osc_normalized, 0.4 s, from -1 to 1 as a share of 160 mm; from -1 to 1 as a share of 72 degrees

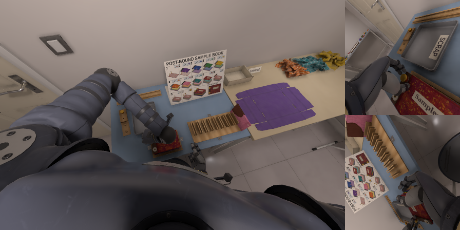R 263 -62 125, 82 58 3, 26 -33 -91, 16, tips 15 32 125, 24 62 125, 7 63 126, -9 40 66, -21 39 59. L 265 170 76, 0 0 -100, -4 -100 0, 33, tips 15 -22 124, 24 -70 125, 6 -71 126, -10 -41 61, -22 -40 55. Base. Head 13 63. Camera 112 15 735, 44 11 -89, 23 -97 0

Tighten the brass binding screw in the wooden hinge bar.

[0.000, 0.000, 0.000, 0.000, 0.000, 0.000, 0.67, 0.000, 0.000, 0.000, 0.000, 0.000, 0.000, 0.000, 0.000, 0.000, 0.000, 0.000, 0.000, 0.000, 0.000, 0.000, -0.005, -0.003, 0.000, -0.002, 0.006, 0.217, 0.30, 0.000, 0.000, 0.000, 0.000, -0.007, -0.001, 0.000, 0.000, 0.000, 0.001, 0.015, 0.026, -0.002, -0.002, 0.021, 0.000, 0.000, 0.000, 0.000, 0.000]
